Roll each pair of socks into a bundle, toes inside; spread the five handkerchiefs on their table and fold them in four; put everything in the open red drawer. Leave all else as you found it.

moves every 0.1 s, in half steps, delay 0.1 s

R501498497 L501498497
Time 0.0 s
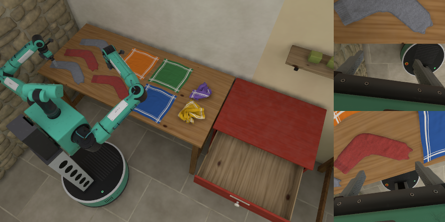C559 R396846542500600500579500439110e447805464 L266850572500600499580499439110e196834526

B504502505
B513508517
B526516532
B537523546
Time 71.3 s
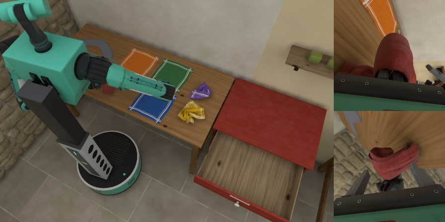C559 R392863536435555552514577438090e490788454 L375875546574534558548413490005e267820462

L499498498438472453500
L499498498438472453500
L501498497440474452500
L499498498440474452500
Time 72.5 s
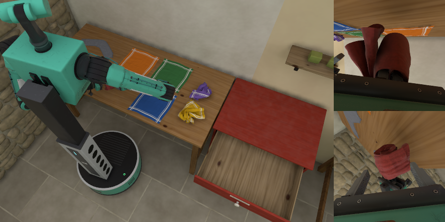C559 R392863536435555552514577438090e490788454 L375874546574534558441493580005e266820463

L497498499488496490500e507500492
hold
L497500499500500500500
hold
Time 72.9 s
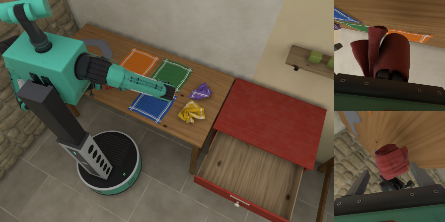C559 R392863536435555552514577438090e490788454 L375874546575534557437506578005e266820463

hold
L499498498
Le510500488
hold
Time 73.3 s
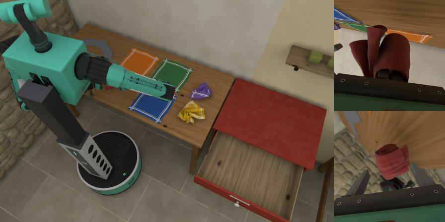C559 R392863536435555552514577438090e490788454 L375875546574534557437506578005e266820462

hold
hold
hold
hold
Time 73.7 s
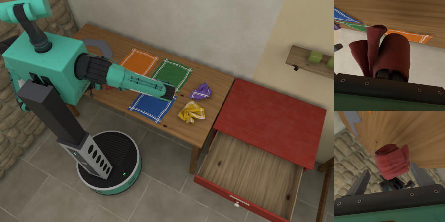C559 R392863536435555552514577438090e490788454 L375874546574534557437506578005e268820461

hold
hold
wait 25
R489496505493494499503
R480494513483488497506
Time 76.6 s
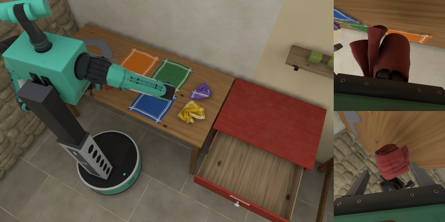C559 R392863536435555552514577438090e490788454 L375874546574534557437506578005e267820461

R477494516479486495500e506446614
R478498514478486493503e498440615
R478498509479484495500e489428627
R477498507479484495500e474416639
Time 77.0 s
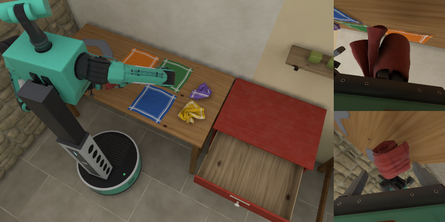C559 R388863538432561540521569430099e491778476 L375875546574534557437506578005e267820461

R476498506479484495500
R476500506479484495506
R480500506481486494500
R483500506483488493500e402412615
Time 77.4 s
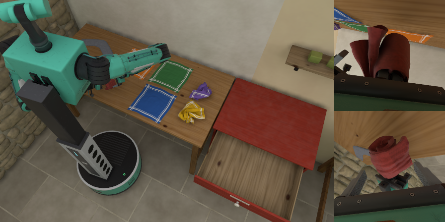C559 R382862541430569520533555423105e480757508 L375874546574534558437506578005e268820461

R479502504488490495500e430456565
R478506500e459494530 Le498500505
R476512501e473514514
R474520502e476524510
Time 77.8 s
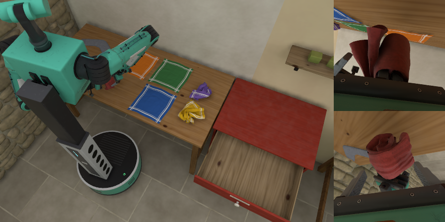C559 R378863543432573509540547421105e466747524 L375874546574534557437506578005e267819461

R471528501e474532507 Le504502500
R471532501500500500500e475536504
R470536499e474538502
R470538498e471540501
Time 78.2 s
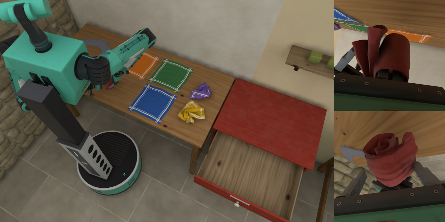C559 R373869543432573509540547421105e461753525 L375874546574534557437506578005e268820461

R480526497e479530499 Le500500504
R492510497e491512500
Re498502501
hold
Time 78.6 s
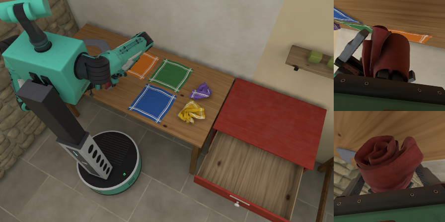C559 R368875543432573509540547421105e457759525 L375874546574534557437506578005e268820461

hold
hold
hold
hold
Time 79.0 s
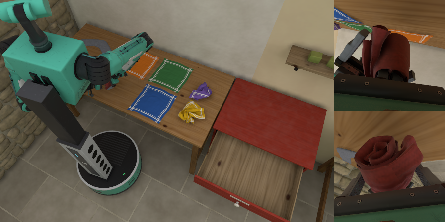C559 R368875543432573509540547421105e457759525 L375874546574534557437506578005e268820460

hold
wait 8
R501504502500500500497
R502508504
R503508505500500500497
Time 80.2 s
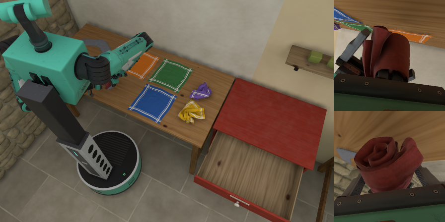C559 R368876544432573509540547421102e457759525 L375874546574534557437506578005e268820460

R504506503
R502502499500500500497
R499498498
R499498498500500500497
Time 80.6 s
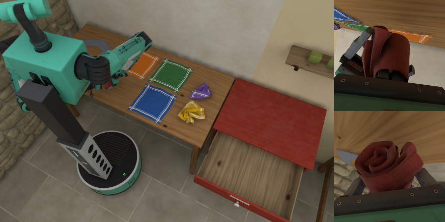C559 R369877545432573509540547421096e455759526 L375874546574534557437506578005e268820460

hold
R499498498500500500497
hold
R499498498500500500497
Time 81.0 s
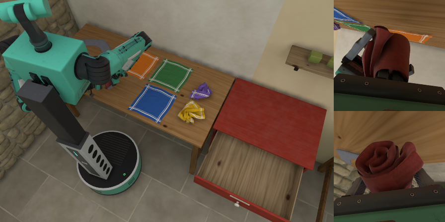C559 R369877545432573509540547421090e455759526 L375874546574534557437506578005e268820460

hold
R501498497502500499497
hold
R499500498500500500497
